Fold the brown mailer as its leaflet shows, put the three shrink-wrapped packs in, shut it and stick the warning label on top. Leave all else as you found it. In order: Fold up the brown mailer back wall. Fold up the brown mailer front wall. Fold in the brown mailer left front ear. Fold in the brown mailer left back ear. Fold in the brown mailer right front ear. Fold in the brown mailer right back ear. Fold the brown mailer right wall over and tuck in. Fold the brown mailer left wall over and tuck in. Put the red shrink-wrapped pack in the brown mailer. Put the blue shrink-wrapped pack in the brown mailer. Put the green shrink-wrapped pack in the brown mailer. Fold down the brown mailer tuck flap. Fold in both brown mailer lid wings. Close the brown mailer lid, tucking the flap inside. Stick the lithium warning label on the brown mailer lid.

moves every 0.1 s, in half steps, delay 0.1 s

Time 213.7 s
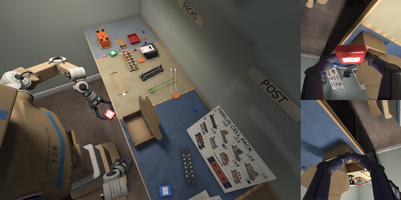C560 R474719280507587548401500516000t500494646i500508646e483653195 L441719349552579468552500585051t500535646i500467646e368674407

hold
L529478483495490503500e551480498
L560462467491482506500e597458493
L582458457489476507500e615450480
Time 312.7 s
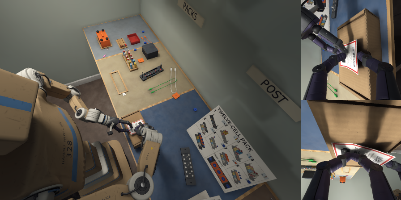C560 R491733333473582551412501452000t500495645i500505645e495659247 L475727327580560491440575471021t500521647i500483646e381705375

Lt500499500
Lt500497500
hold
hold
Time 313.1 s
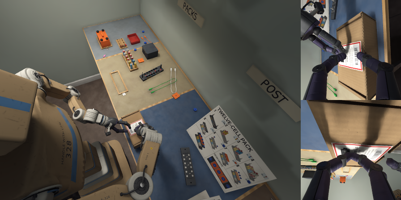C560 R491733333474582551412501452000t500495645i500505646e495659247 L472727326579560490440575472021t500520646i500483646e380706374

R494516491 L482490500499504494500
R494506491 L464482505497510486500
R494492491 L450476508495514481500
R492480492498502500500 L444474507495514479500
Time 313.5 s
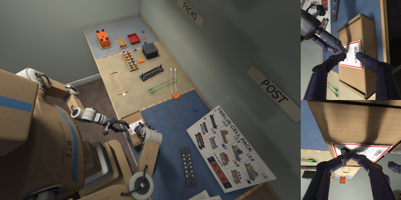C560 R491732332473582550412501452000t500494645i500505646e495659247 L469725327582556487442577473019t500518646i500483646e376705378

R476474487500512500500 L448474513495514479500
R462480480500520500500 L456478521497514480500
R471498484500514500500 L467482535496514484500
R486514493i500476486 L477484551497514486500e481422591
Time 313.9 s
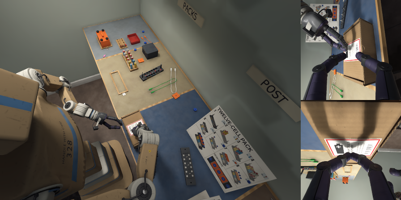C560 R488729330477583550409500457000t500494645i500505646e497659241 L460721329587545478451583475019t500518646i500483646e363698390

R496522499 L485484567495516489500
R500522498 L490486579496516491500
R499514496t500512493i500480489 L489488581494514493500
R497506495t500511495i500482491 L490488577494514493500
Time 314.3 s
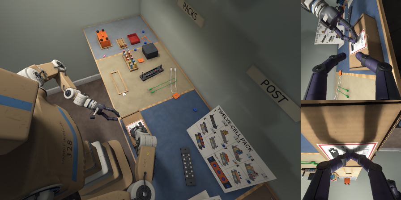C560 R485732329479583551408500461000t500494645i500505646e496662240 L456717341588536467456587478019t500518646i500483646e357680408

R497498495t500515492i500476486 L493488563497512495500
R497488495 L495490548497508497500
R495480495500502500500 L498494525
R487478491500506500500 L499496506500502498500
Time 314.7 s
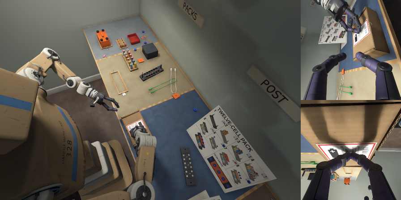C560 R485732329479583551408500461000t500494645i500504646e496662240 L453715357586531458458588479019t500518646i500483646e353666415

R469484481500516500500
R453490476500524500500
R464502480500518500500
R484514492500508502500
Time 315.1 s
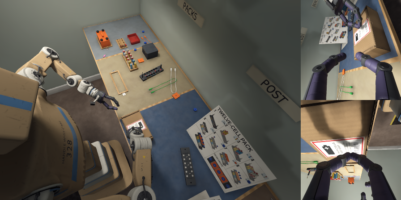C560 R479729326485583553404500472000t500494645i500504646e497663235 L453715359585530457458588479019t500518646i500483646e352665415

R495520497t500509495i500485492
R497520497t500502499i500495498 L500498498
R499512496t500501499i500497498
hold
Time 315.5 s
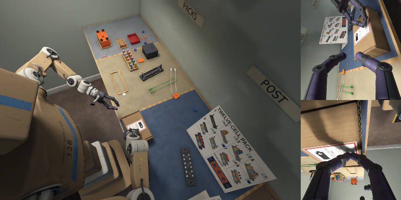C560 R477732325486583554403500475000t500493645i500505646e495666234 L453715359585530457458588479019t500518646i500483646e352666415

Rt500507497i500488494
Rt500513494i500479489
Rt500515493i500477487
Ri500477487
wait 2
Rt500515493i500476487 L499498496
L499498494
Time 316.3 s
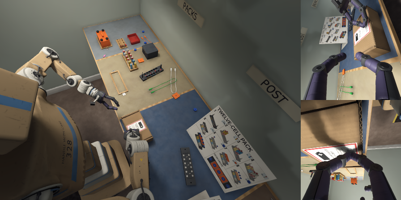C560 R477733325486583554403500475000t500494645i500505646e495666234 L453715359585530457458588479019t500518646i500483646e352666415

hold
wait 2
R497508497
R497510497
R497512497
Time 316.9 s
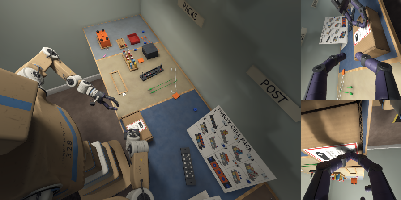C560 R477733325486583555403500475000t500494645i500505646e495667234 L453715359585530457458588479019t500518646i500483646e352666415

hold
hold
R497500497t500511494i500481489 Lt500512500i500488500
R497488497t500494500i500501498 Lt500520500i500479500
R497472497t500475502i500525501
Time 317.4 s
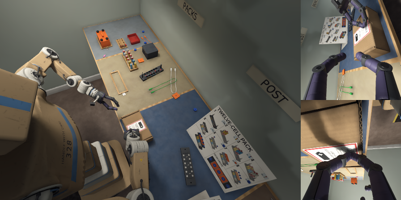C560 R477733325486583554403500475000t500494645i500505646e495667234 L453715359585530457458588479024t500521646i500480647e352666415

R499460494t500473501i500533501 Li500489500
R505458488502502500500t500476500
R512460481502504500500
R524460465504510499500
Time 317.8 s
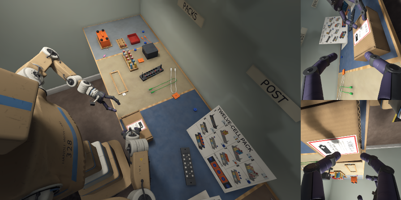C560 R478726324487583554403500476048t500467646i500532647e497663233 L453715359585530457458588479058t500538646i500463647e352666415

R537458448506516501500t500498500
R549456432508522500500
R556458425508524500500
R557460422509524502500
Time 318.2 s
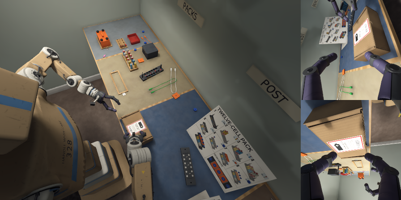C560 R486718315493580559401501487059t500462646i500538647e499659219 L453715359585530457458588479059t500538646i500462647e352666415

R559460422509526502500
R554464427508524500500
R549470432506522501500e479476429
R540474445506518501500e480478443
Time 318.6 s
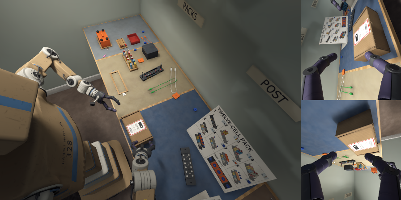C560 R499709299504576564400501506060t500462646i500538647e496655199 L453715359585530457458588479059t500538646i500462647e352666415

R529478460504514501500
R517488477502508500500
hold
R498498499
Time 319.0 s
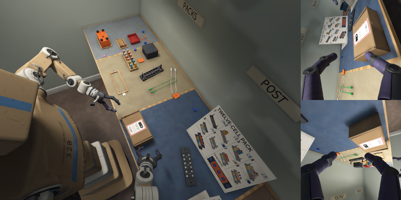C560 R506705290511574566401500517060t500462646i500538647e492652190 L453715358585530457458588479059t500538646i500462647e352666415

hold
hold
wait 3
L496498501
hold
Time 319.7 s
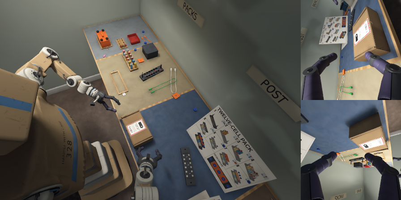C560 R506705290511575566401500517060t500462646i500538647e492652189 L453715359585530457458588479059t500538646i500462647e352666415

hold
hold
hold
hold
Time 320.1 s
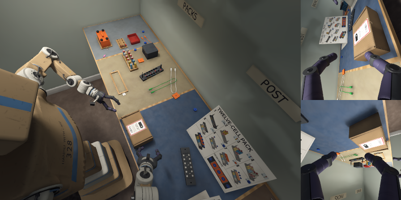C560 R506705290511575566401500517060t500462646i500538647e492652190 L453715359585530457458588479059t500538646i500462647e352666415

hold
hold
hold
hold
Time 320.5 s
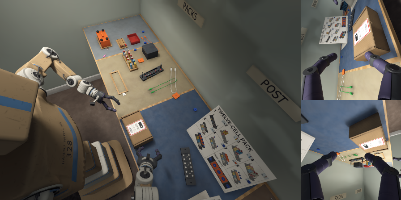C560 R506705290511575566401500517060t500462646i500538647e492652190 L453715359585530457458588479059t500538646i500462647e352666415

done
